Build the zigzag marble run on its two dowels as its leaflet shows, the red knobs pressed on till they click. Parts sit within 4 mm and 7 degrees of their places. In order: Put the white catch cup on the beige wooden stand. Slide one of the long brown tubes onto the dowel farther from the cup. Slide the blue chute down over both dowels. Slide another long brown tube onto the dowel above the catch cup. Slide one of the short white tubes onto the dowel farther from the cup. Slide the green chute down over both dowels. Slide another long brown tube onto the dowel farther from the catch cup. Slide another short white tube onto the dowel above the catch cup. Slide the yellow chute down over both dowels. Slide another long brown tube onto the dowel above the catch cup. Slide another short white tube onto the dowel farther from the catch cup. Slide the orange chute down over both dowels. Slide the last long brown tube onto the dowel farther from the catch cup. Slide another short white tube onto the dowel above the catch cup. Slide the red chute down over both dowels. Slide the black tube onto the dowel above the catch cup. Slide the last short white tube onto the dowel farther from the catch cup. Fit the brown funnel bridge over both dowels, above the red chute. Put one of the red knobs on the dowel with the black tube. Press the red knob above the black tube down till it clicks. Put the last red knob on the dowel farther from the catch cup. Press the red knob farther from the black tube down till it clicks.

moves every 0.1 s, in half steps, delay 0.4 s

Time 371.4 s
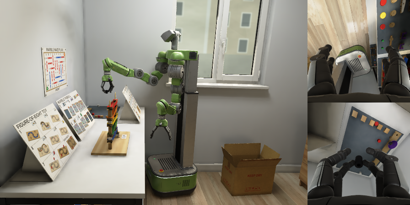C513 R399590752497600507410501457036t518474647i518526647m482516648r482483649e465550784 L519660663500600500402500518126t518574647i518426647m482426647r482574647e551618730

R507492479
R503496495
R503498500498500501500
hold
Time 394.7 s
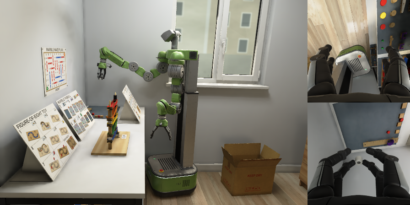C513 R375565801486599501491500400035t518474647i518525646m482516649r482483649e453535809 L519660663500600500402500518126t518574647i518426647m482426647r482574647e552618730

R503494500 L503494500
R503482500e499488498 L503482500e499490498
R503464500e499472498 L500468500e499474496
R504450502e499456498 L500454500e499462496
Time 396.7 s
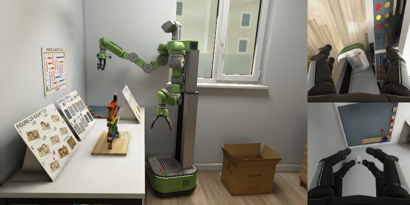C513 R375544801487599501492500400035t518474647i518525646m482516649r482483649e453514809 L519641663500600500402500518126t518574647i518426647m482426647r482574647e552598730

B495518555
B494521564
B494523571
B494524576
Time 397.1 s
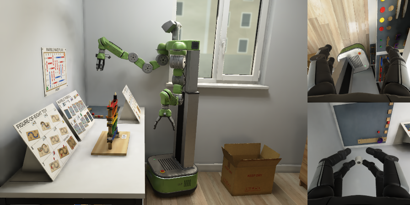C513 R374544788487599500498499400035t518474647i518525646m482516649r482483649e452514802 L527640659500600499401500512126t518574647i518426647m482426647r482574647e554598728

B493524578
B493524576
B493523572
B494521566
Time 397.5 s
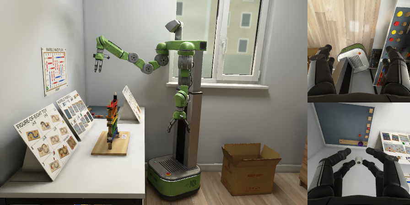C513 R380544744487599497517500402035t518474647i518525646m482516649r482483649e453514776 L555641647500600500400500492126t518574647i518426647m482426647r482574647e567598721

B495518558
B497515547
B498511535
B498507521
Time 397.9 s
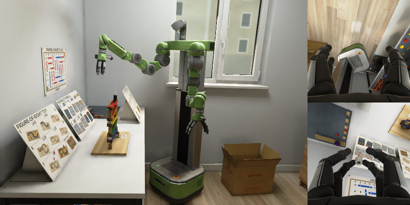C513 R396544698488599495538500408035t518474647i518525646m482516649r482483649e461514744 L588641641500600500404500471126t518574647i518426647m482426647r482574647e584598716

B500502510
B504499514
B510496530
B516495547
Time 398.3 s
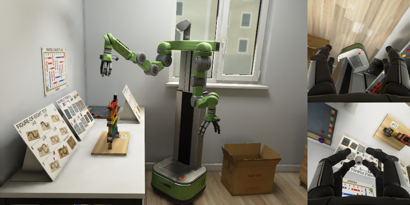C513 R411543673488599494550500413035t518474647i518525646m482516649r482483649e469514725 L608641641500600500409500459126t518574647i518426647m482426647r482574647e595598715

B520494558
B522494563
B521494560
B517495549
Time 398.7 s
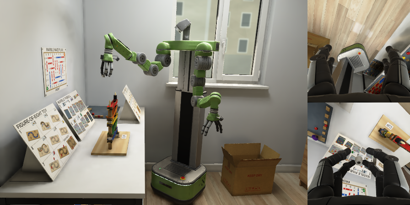C513 R414543663489599492555499417035t518474647i518525646m482516649r482483649e470514718 L612640643500600500412500453126t518574647i518426647m482426647r482574647e597598715

B510497532
B504499513
B501500503
B500500501
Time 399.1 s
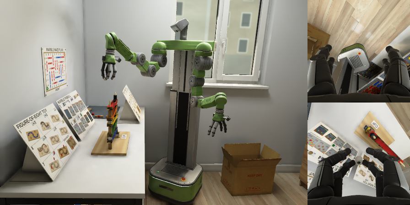C513 R424544629491599491569500428035t518474647i518525646m482516649r482483649e470514695 L623641645500600500421500438126t518574647i518426647m482426647r482574647e596598714

B501499503
B502499505
B502499507
B503499508
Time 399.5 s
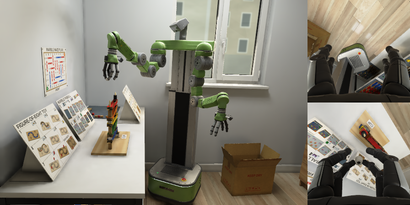C513 R428543623491599490572500430035t518474647i518525646m482516649r482483649e472514688 L627640647500600500424500435126t518574647i518426647m482426647r482574647e595598714

B503499510
B504499511
B504499512
B504499513
